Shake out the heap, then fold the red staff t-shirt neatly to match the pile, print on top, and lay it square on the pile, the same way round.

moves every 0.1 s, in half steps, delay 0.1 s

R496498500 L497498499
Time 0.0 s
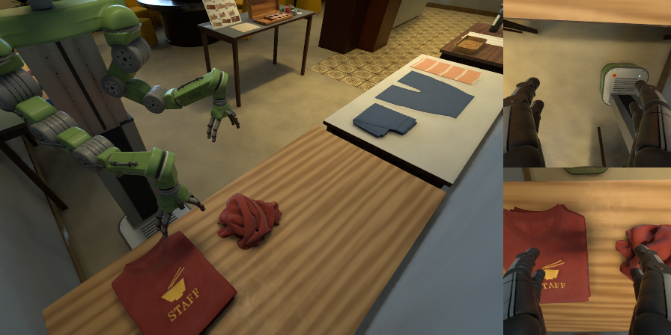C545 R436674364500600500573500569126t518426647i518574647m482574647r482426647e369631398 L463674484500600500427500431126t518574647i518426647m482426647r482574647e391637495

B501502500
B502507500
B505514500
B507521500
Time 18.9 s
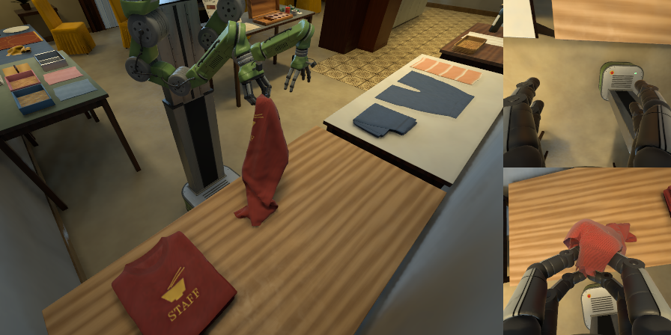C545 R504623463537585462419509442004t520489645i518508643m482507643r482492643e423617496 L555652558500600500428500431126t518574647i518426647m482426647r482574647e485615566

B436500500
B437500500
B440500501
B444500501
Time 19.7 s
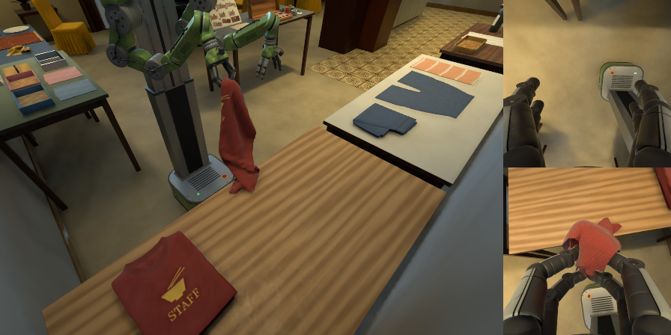C545 R470623499537585462419509442004t520489645i518508643m482507643r482492643e389617532 L520652594500600500428500431126t518574647i518426647m482426647r482574647e451615603

B486500500
hold
hold
hold
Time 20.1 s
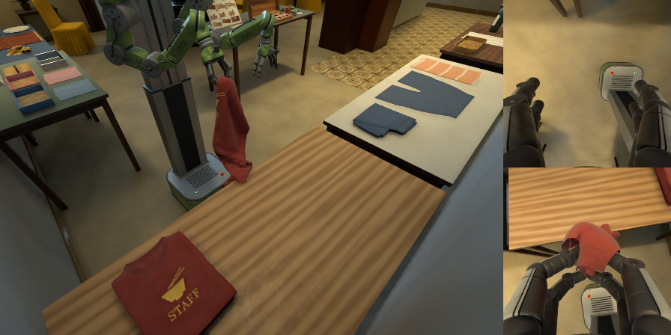C545 R466623503537585462419509442004t520489645i518508643m482507643r482492643e384617538 L517652597500600500428500431126t518574647i518426647m482426647r482574647e446615608

hold
hold
hold
R493496504
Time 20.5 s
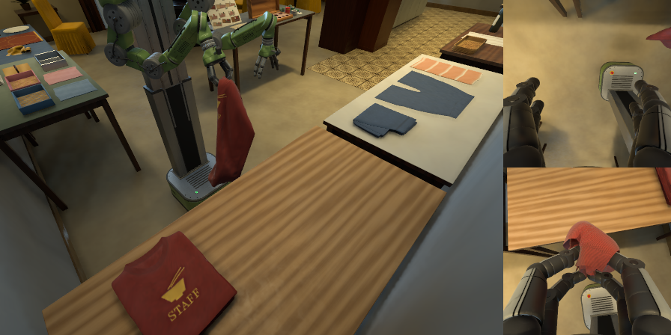C545 R467624501536585462419509442004t520489645i518508643m482507643r482492643e384617537 L518652596500600500428500431126t518574647i518426647m482426647r482574647e446615608

R497506499
R501578497
R502664496
R497642499
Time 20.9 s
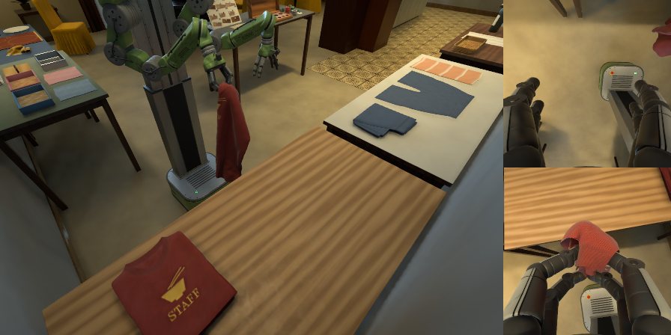C545 R467635502536585462419509442004t520489645i518508643m482507643r482492643e382621538 L518652597500600500428500431126t518574647i518426647m482426647r482574647e446615608

R494550501
R495428503
R495336503
R496356505
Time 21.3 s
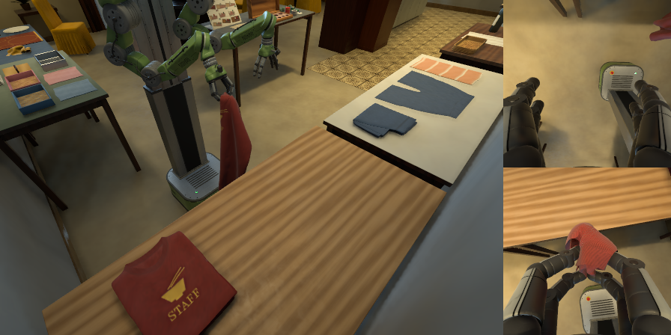C545 R467637502537585462419509442004t520489645i518508643m482507643r482492643e378627539 L517652597500600500428500431126t518574647i518426647m482426647r482574647e446615608

R498442504
R499566498
R500662496
R496642500
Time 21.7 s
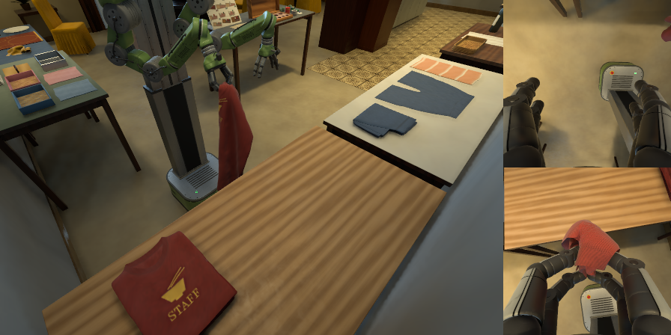C545 R467636502536585462419509442004t520489645i518508643m482507643r482492643e383622538 L518652597500600500428500431126t518574647i518426647m482426647r482574647e446615608

R494548501
R495428503
R497336502e549416489
R498356504
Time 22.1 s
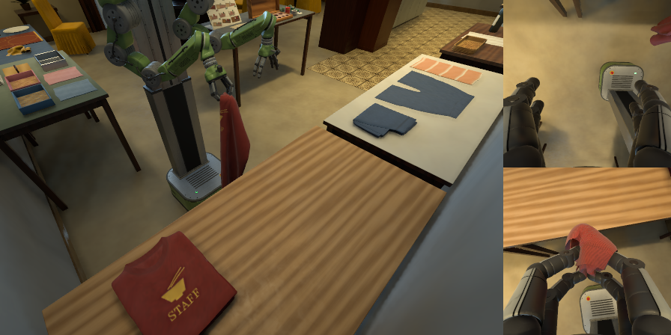C545 R467637502537585462419509442004t520489645i518508643m482507643r482492643e379628539 L517652597500600500428500431126t518574647i518426647m482426647r482574647e446615608

hold
R498536501
R498596497
R496584498
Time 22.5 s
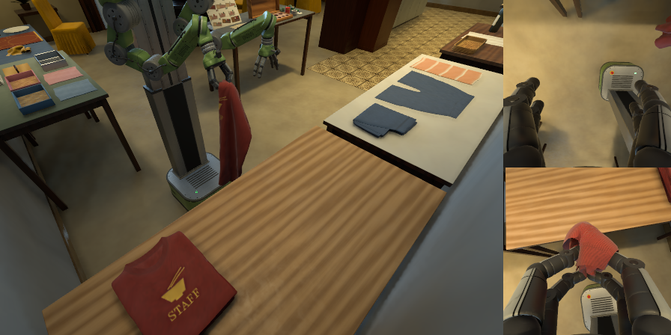C545 R467631502536585462419509442004t520489645i518508643m482507643r482492643e383620538 L518652597500600500428500431126t518574647i518426647m482426647r482574647e446615608

R496532500
hold
hold
hold
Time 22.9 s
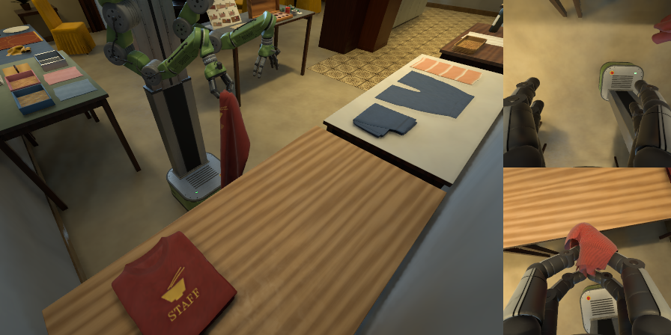C545 R467639502536585462419509442004t520489645i518508643m482507643r482492643e379626538 L517652597500600500428500431126t518574647i518426647m482426647r482574647e446615608

hold
hold
hold
hold
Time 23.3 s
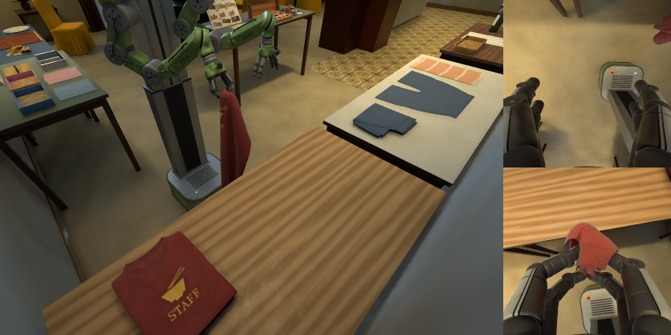C545 R467639502536585462419509442004t520489645i518508643m482507643r482492643e380626538 L518652597500600500428500431126t518574647i518426647m482426647r482574647e446615608

R497498499
hold
hold
hold
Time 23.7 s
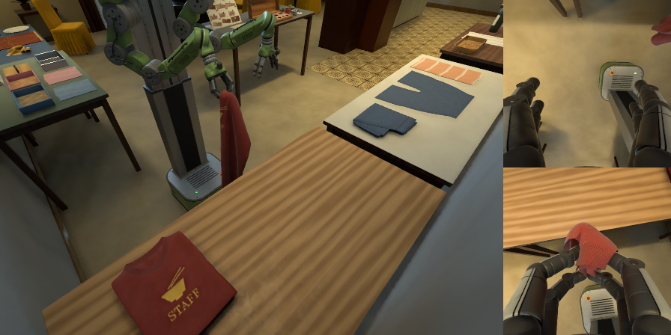C545 R467639502536585462419509442004t520489645i518508643m482507643r482492643e380626538 L518652597500600500428500431126t518574647i518426647m482426647r482574647e446615608

hold
hold
hold
hold
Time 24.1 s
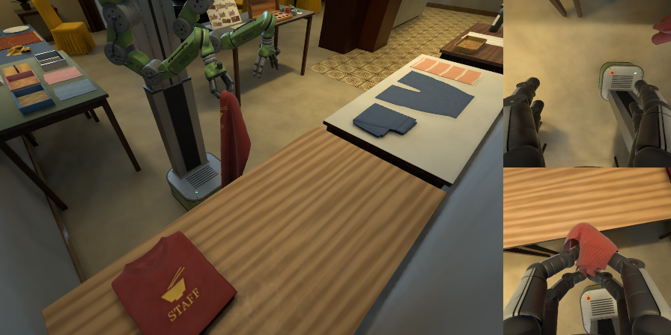C545 R467639502536585462419509442004t520489645i518508643m482507643r482492643e380626538 L518652597500600500428500431126t518574647i518426647m482426647r482574647e446615608

hold
hold
hold
hold
hold
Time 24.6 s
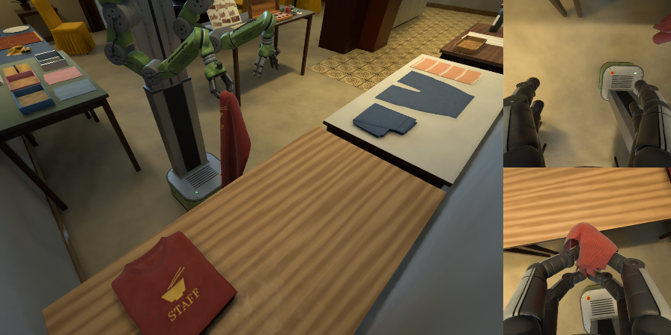C545 R467639502536585462419509442004t520489645i518508643m482507643r482492643e380626538 L518652597500600500428500431126t518574647i518426647m482426647r482574647e446615608

hold
hold
hold
hold
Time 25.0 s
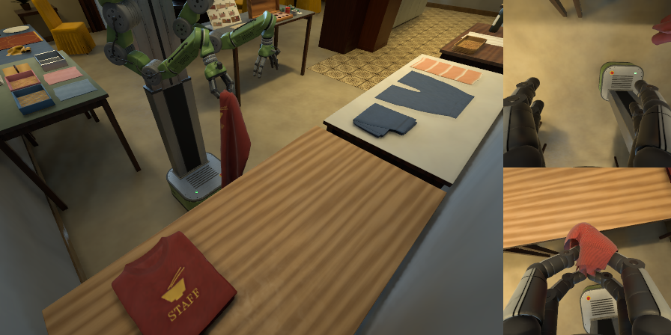C545 R467639502536585462419509442004t520489645i518508643m482507643r482492643e380626538 L518652597500600500428500431126t518574647i518426647m482426647r482574647e446615608

hold
L503512482489508497500t500498500i500502500m500502500r500498500
L509524461478516495500t500495502i500507503m500507503r500493503
L509528454475518494500t500484504i500524506m500524506r500476506
L507526454475518494500t500496499i500503499m500503499r500497499
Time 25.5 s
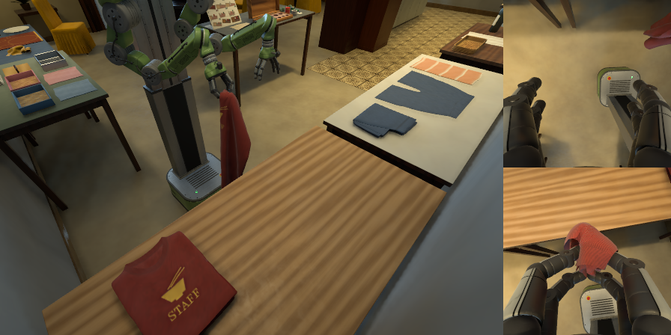C545 R467639502536585462419509442004t520489645i518508643m482507643r482492643e380626538 L519656591502599490423495437124t518570648i518430648m482430648r482570648e446618608

L504524457475518494500
L501522460475518494500t500502499i500497499m500497499r500503499
L496520463475520494500t500485502i500521502m500521502r500479502e493530504
L492516465472518493500t500497500i500502499m500502499r500498499
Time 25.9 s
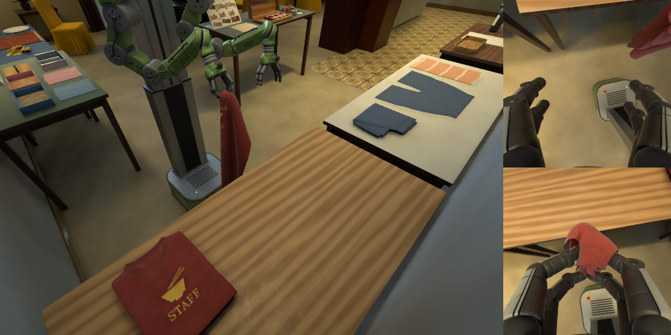C545 R467639502536585462419509442004t520489645i518508643m482507643r482492643e380626538 L521661581503596472414488450114t518566648i518436648m482436648r482564648e446624608

L487512468474518495500t500495500i500504500m500504500r500496500
L483508473475518494500t500505498i500491497m500491497r500509497
L476506477475518494500t500500499i500500499m500500499r500500499
L473502479475518494500t500494500i500511500m500511500r500489500
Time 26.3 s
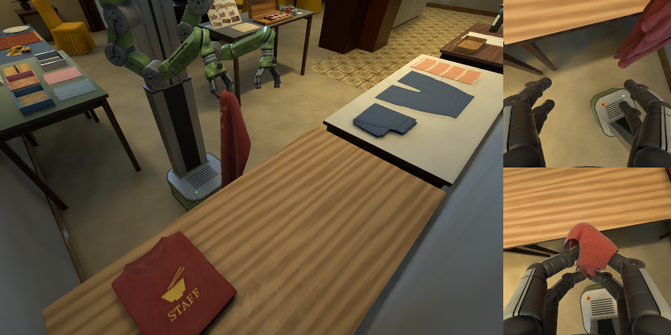C545 R467639502536585462419509442004t520489645i518508643m482507643r482492643e380627538 L518664574502589454408484465103t518560647i518441648m482441648r482559648e444629609

L473500479475518494500t500499499i500499499m500499499r500501499
L470500478474518495500i500497499m500497499r500503499
L468500478474520495500
L468500478475520494500t500499500i500500499m500500499r500500499
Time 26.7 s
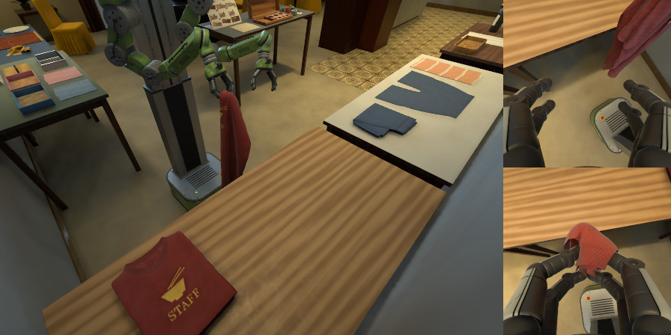C545 R467639502536585462419509442004t520489645i518508643m482507643r482492643e380627538 L513664569499579439403484480099t518558647i518443647m482443647r482557647e439631610

L468500478475518494500t500499500i500500499m500500499r500500499
L466498479475518497500t500498501i500501500m500501500r500499500
L463498478475518497500t500499500
L460498477475518494500t500498500i500502500m500502500r500498500
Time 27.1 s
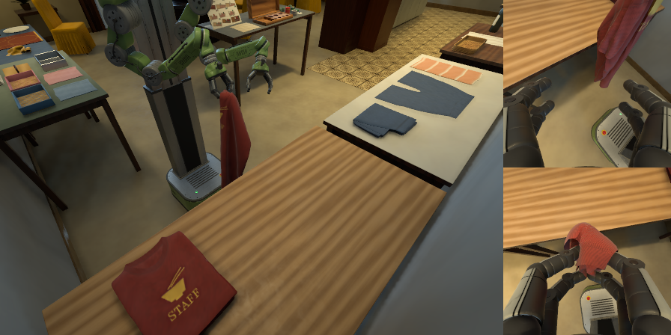C545 R467639502536585462419509442004t520489645i518508643m482507643r482492643e380627538 L505663562491565425401486499099t518558647i518442647m482442647r482558647e435633610

L457498480475518494500t500496500i500508501m500508501r500492501
L455498481474520495500t500499500i500502500m500502500r500498500
L455496481474520495500t500496501i500506501m500506501r500494501
L452496480476518496500t500490500i500514500m500514500r500486500
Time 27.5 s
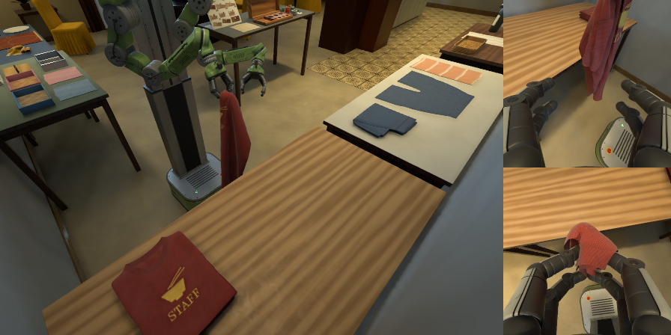C545 R467639502536585462419509442004t520489645i518508643m482507643r482492643e380627538 L496663557483550415402492515092t518555647i518447647m482447647r482553647e431634610

L498498501500500500500t500500499i500499500m500499500r500501500
Lt500495500i500507500m500507500r500493500
Lt500489500i500514499m500514499r500485499
Lt500482499i500524497m500524497r500476497
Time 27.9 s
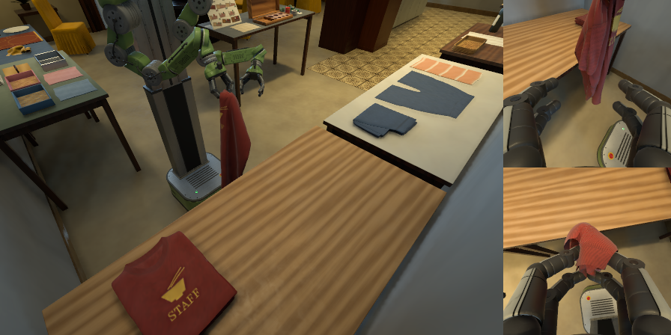C545 R467639502537585462419509442004t520489645i518508643m482507643r482492643e380627538 L495662557482548414402493517083t518551647i518452647m482452647r482548647e430634610

hold
Lt500509500i500487500m500487500r500513500
Lt500508500i500485501m500485501r500516501
Lt500512500i500481501m500481501r500519501
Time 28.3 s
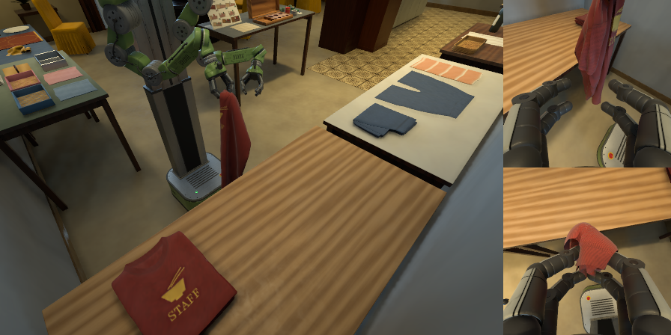C545 R467639502536585462419509442004t520489645i518508643m482507643r482492643e380627538 L495662557481548415402493517060t518541647i518465646m482465646r482535646e430634610

Lt500510500i500486500m500486500r500514500
hold
hold
hold
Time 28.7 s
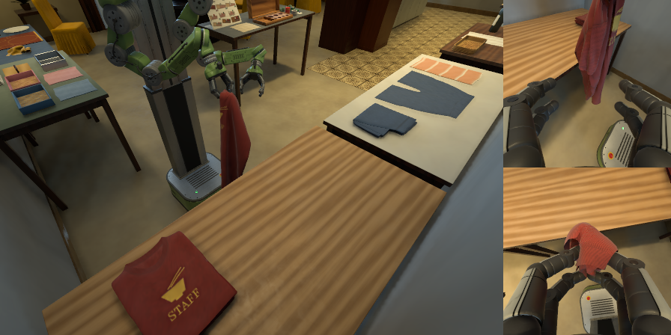C545 R467639502536585462419509442004t520489645i518508643m482507643r482492643e380627538 L495662557481548415402493517088t518552647i518448647m482448647r482552647e430634610

L495506491491506501500t500492500i500504500m500504500r500496500
L494512483482512504500t500491500i500510500m500510500r500490500
L495514480477512505500t500493500i500511500m500511500r500489500
L497514480477512505500t500499500i500505500m500505500r500495500
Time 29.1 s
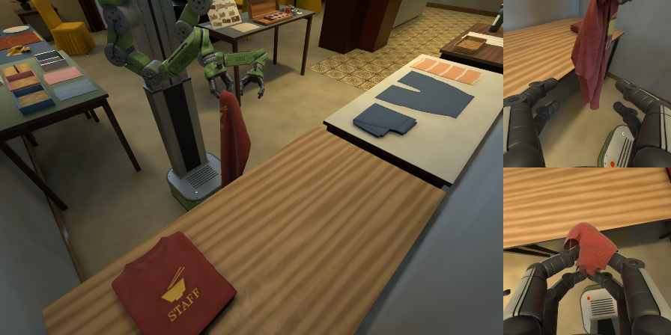C545 R467639502537585462419509442004t520489645i518508643m482507643r482492643e380627538 L495664554476540412403493523076t518545647i518454647m482454647r482546647e432635610

L495514480477514505500t500501500i500502500m500502500r500498500
L495514480479514504500i500498500m500498500r500502500
L495514480479512504500t500501500i500502500m500502500r500498500
L494514478479512504500i500497500m500497500r500503500
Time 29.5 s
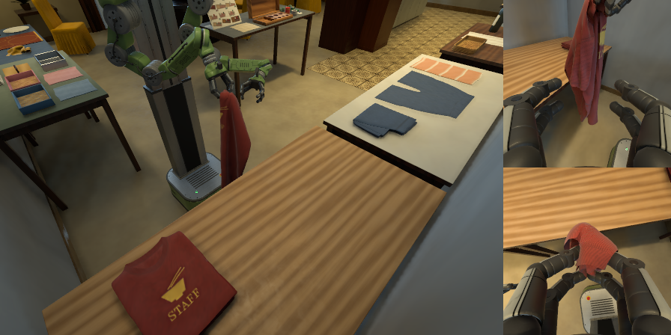C545 R467639502536585462419509442004t520489645i518508643m482507643r482492643e380627538 L494667549465524409406495534073t518546647i518457647m482457647r482543647e439637610

L492514479480512505500
L495514480480512505500t500501500i500496500m500496500r500504500
L495514480477514505500t500502500i500497500m500497500r500503500
L495512480479512504500
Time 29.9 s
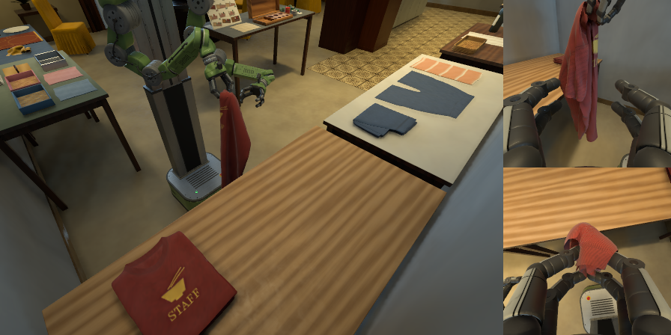C545 R467639502536585462419509442004t520489645i518508643m482507643r482492643e380627538 L493670544456507411410498544076t518546647i518454647m482454647r482546647e447639608

L497506488489506502500r500502500
L496502498i500499500m500499500r500501500
L496498500500500500500
hold
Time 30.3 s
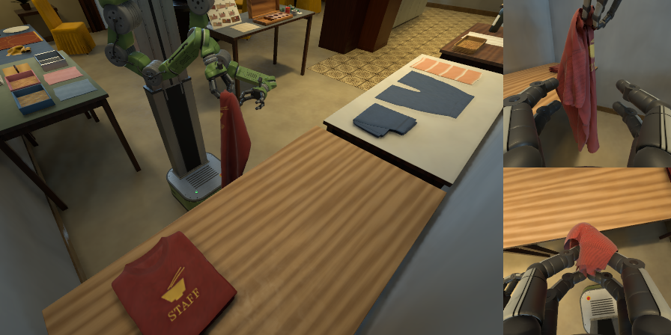C545 R467639502536585462419509442004t520489645i518508643m482507643r482492643e380627538 L493671542452500412412500548079t518548647i518453647m482453647r482548647e453640607

hold
hold
L498500501
L497500502
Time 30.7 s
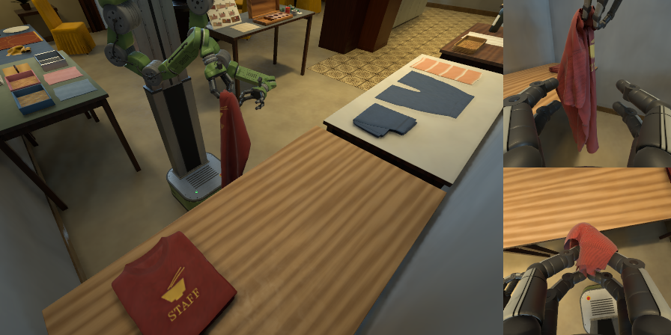C545 R467639502536585462419509442004t520489645i518508643m482507643r482492643e380627538 L493671542452500412412500548079t518548647i518452647m482452647r482548647e453640607

hold
hold
L496500500
hold
hold
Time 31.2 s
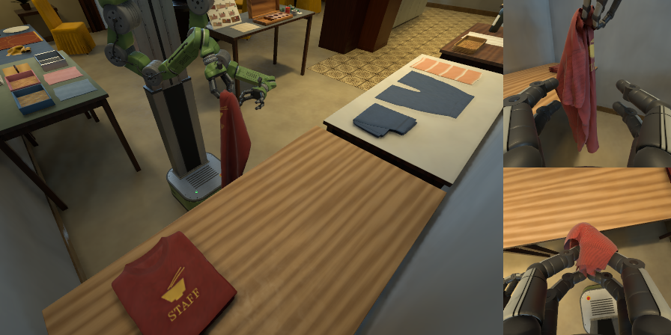C545 R467639502536585462419509442004t520489645i518508643m482507643r482492643e380627538 L492671542452500412412500548079t518548647i518452647m482452647r482548647e453640607

L498498501
hold
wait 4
L488490481499496498500t500498500i500501500m500501500r500499500
L479480461499490498500t500495500i500507500m500507500r500493500
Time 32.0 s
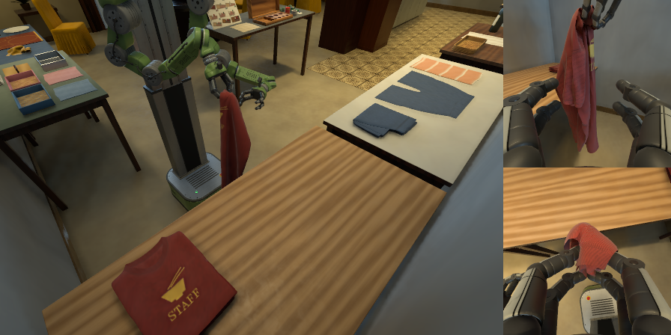C545 R467639502536585462419509442004t520489645i518508643m482507643r482492643e380627538 L492671542452500412412500548079t518548647i518452647m482452647r482548647e453640607

L474476457500488500500t500484499i500523498m500523498r500477498
L474476457500488500500t500497500i500503500m500503500r500497500
L476478456500488500500t500497500i500503500m500503500r500497500
L476478456500488500500t500502500i500495500m500495500r500505500
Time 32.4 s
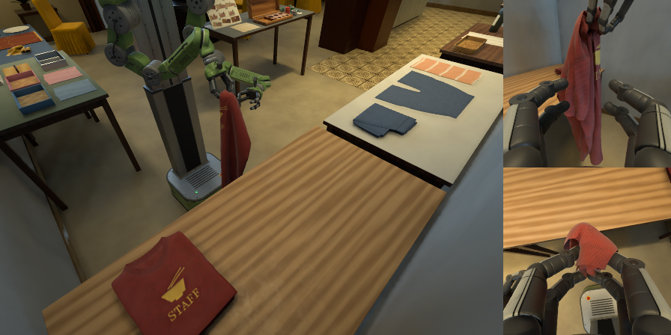C545 R467639502536585462419509442004t520489645i518508643m482507643r482492643e380627538 L488667533459500409409500541055t518537646i518466646m482466646r482534646e443641608

L476478456498488501500i500499500m500499500r500501500
L477478458498488501500t500498500i500501500m500501500r500499500
L477476458500488500500t500497500i500505500m500505500r500495500
L476476456500488500500t500491499i500514498m500514498r500486498
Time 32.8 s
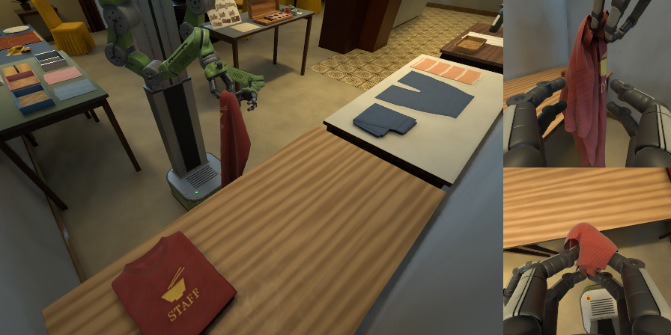C545 R467639502536585462419509442004t520489645i518508643m482507643r482492643e380627538 L483662522468500405405500532060t518538646i518462646m482462646r482538646e436640609

L476478456500488500500t500497500i500503500m500503500r500497500
L478480460499488498500t500490499i500513498m500513498r500487498
L485486476t500502501i500495501m500495501r500505501
L494494494498498501500i500495501m500495501r500505501
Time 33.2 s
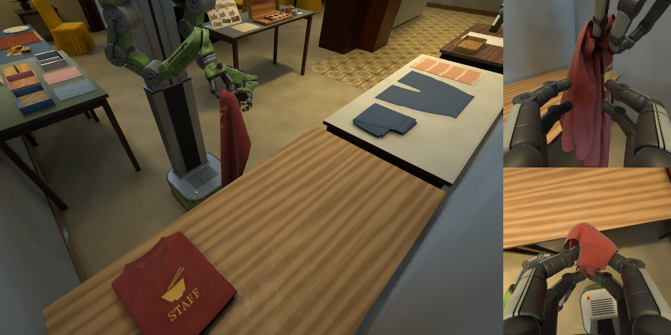C545 R467639502536585462419509442004t520489645i518508643m482507643r482492643e380627538 L479657512476501403403501524040t518530646i518473645m482473645r482527645e431639612

hold
hold
hold
hold
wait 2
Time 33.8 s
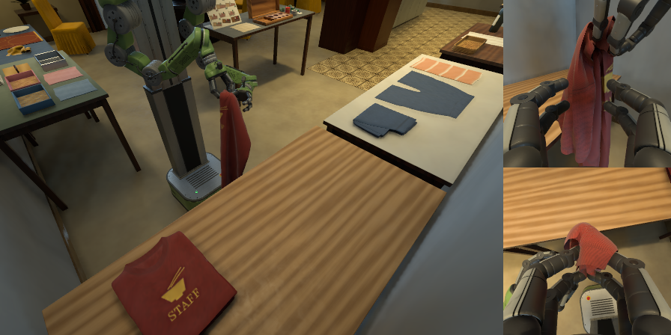C545 R467639502536585462419509442004t520489645i518508643m482507643r482492643e380627538 L479657512476500403403500524052t518534647i518466647m482466647r482534647e430639613

L497496499
hold
L498498501
hold
Lt500499500
L494500487
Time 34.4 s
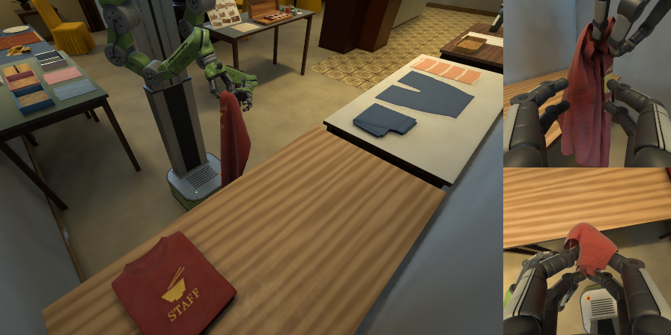C545 R467639502536585462419509442004t520489645i518508643m482507643r482492643e380627538 L479657512476500403403500524052t518534647i518466647m482466647r482534647e430639613

L491502470500498500500
L491504466
L490504469i500501500m500501500r500499500
L493502476500498500500
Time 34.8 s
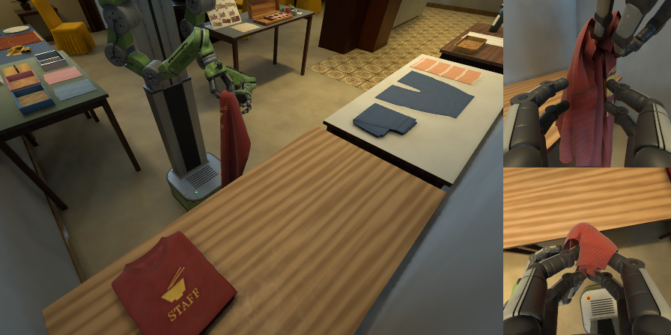C545 R467639502536585462419509442004t520489645i518508643m482507643r482492643e380627538 L478658507477500403403500523051t518533647i518466647m482466647r482534647e432640612

L495500484
L496498493
hold
hold
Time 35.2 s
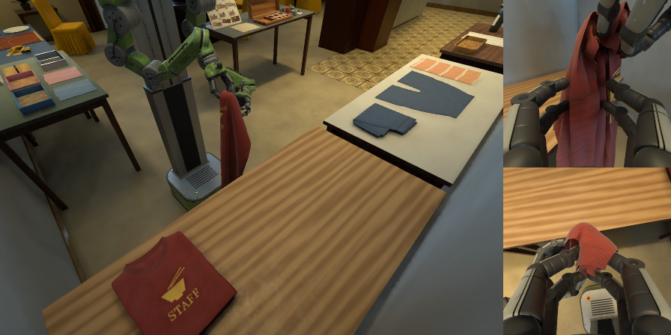C545 R467639502536585462419509442004t520489645i518508643m482507643r482492643e380627538 L477658502478500403403500522051t518533647i518467647m482467647r482533647e433640611

Lt500497500i500502500m500502500r500498500
Lt500495499i500506499m500506499r500494499
Lt500498500i500502500m500502500r500498500
Lt500499500i500501500m500501500r500499500
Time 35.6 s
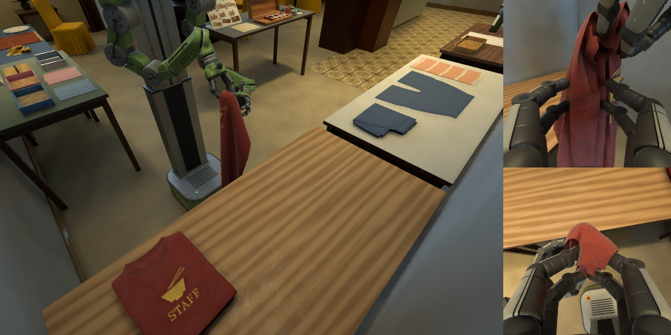C545 R467639502536585462419509442004t520489645i518508643m482507643r482492643e380627538 L477658503478500403403500522046t518531647i518469647m482469647r482531647e433640611

Lt500498500i500502500m500502500r500498500
Lt500495499i500506499m500506499r500494499
Lt500498500i500501500m500501500r500499500
Lt500495499i500506499m500506499r500494499
Lt500499501i500501501m500501501r500499501
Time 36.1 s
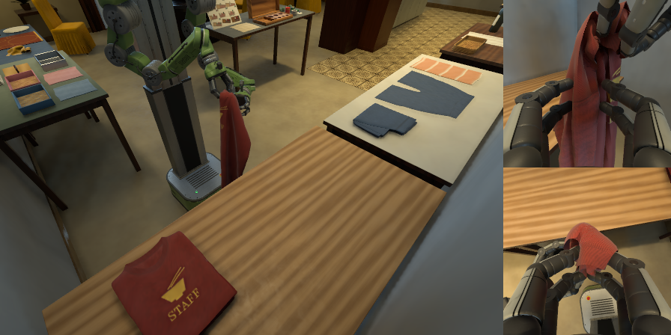C545 R467639502536585462419509442004t520489645i518508643m482507643r482492643e380627538 L477658503478500403403500522038t518527646i518473646m482473646r482527646e433640611

Lt500498500i500503500m500503500r500497500
Lt500492498i500511497m500511497r500489497
Lt500497500i500503500m500503500r500497500
Lt500492498i500511497m500511497r500489497
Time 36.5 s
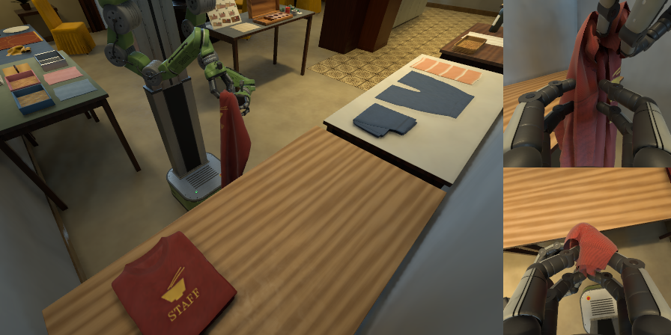C545 R467639502536585462419509442004t520489645i518508643m482507643r482492643e380627538 L477658503478500403403500522024t518521645i518480645m482480645r482520645e433640611

Lt500502501i500497502m500497502r500503502
Lt500500501i500499501m500499501r500501501
Lt500501501i500499501m500499501r500501501
Lt500493498i500509497m500509497r500491497
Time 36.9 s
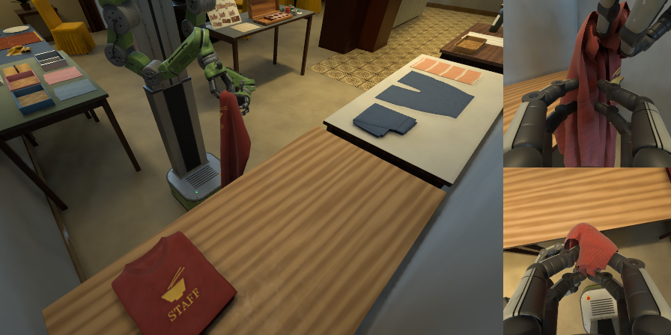C545 R467639502536585462419509442004t520489645i518508643m482507643r482492643e380627538 L477658503478500403403500522023t518520646i518481646m482481646r482519646e433640611

Lt500497500i500503500m500503500r500497500
Lt500493498i500509497m500509497r500491497
Lt500502501i500497502m500497502r500503502
Lt500497499i500505499m500505499r500495499
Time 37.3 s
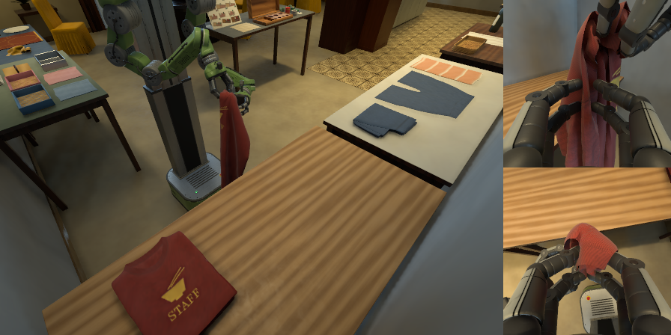C545 R467639502536585462419509442004t520489645i518508643m482507643r482492643e380627538 L477658503478500403403500522010t518514645i518488644m482488644r482512644e433640611

Lt500489496i500515494m500515494r500485494
Lt500499501i500500501m500500501r500501501
Lt500496499i500506498m500506498r500494498
Lt500491496i500514493m500516493r500484493
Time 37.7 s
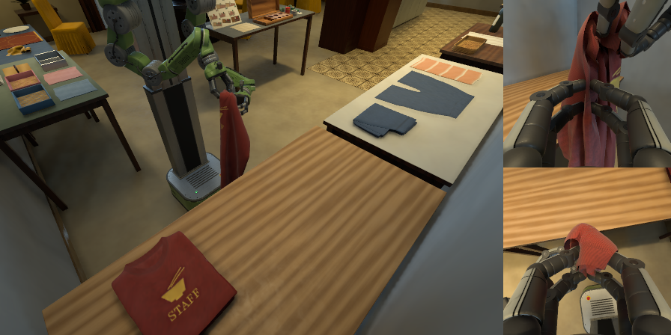C545 R467639502536585462419509442004t520489645i518508643m482507643r482492643e380627538 L477658503478500403403500522003t518511645i518492644m482491644r482509644e433640611

Lt500481490i500527484m500528484r500472484
Lt500478488i500531480m500533479r500467479
Lt500475485i500535475m500537474r500463474
Lt500474484i500536474m500537473r500463473
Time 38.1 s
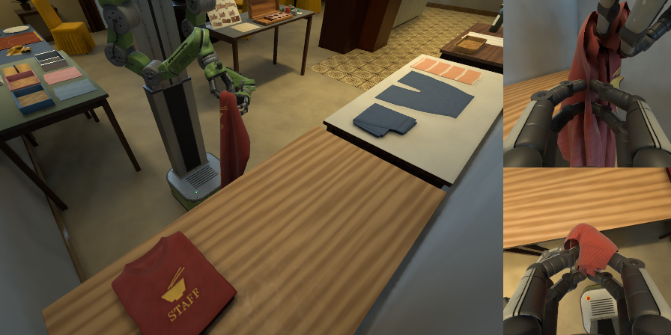C545 R467639502536585462419509442004t520489645i518508643m482507643r482492643e380627538 L477658503478500403403500522000t518509644i518493643m482492644r482508644e433640611

Lm500538473r500462473
hold
Li500537473
hold
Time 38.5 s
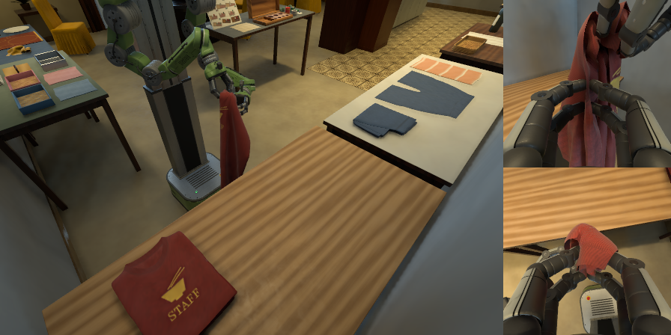C545 R467639502536585462419509442004t520489645i518508643m482507643r482492643e380627538 L477658503478500403403500522000t518508644i518493644m482493644r482508644e433640611

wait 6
Rt498527484i500466477m500467478r500534477
Rt498511494i500483491m500484492r500517491
Rt499485501i500515502m500516503r500485502
Rt499470502i500534504m500534504r500466504
Rt500468501i500538503m500539503r500462503
Rt500481500i500532500m500525501r500475501
Rt500494499i500511499m500510499r500491499
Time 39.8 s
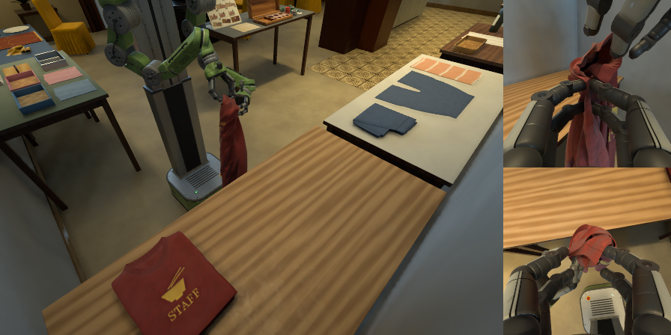C545 R467639502537585462419509442057t519462647i518534647m482534647r482466647e380627538 L477658503478500403403500522000t519508644i518493643m482493644r482508644e433640611

Rt500501500i500501500m500501500
Ri500496500
hold
Ri500498500
